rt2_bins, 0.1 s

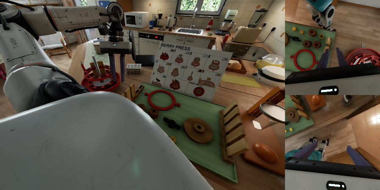R 330 -280 347, 0 0 -100, 0 -100 0, 128. L 231 481 186, -20 -24 -95, -78 62 1, 32. Base. Head 58 44. Camera 114 70 471, 38 61 -70, 85 -53 0

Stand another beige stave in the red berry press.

0 128 128 128 128 128 128 0 126 119 124 127 129 114 191 128 128 128 128 128
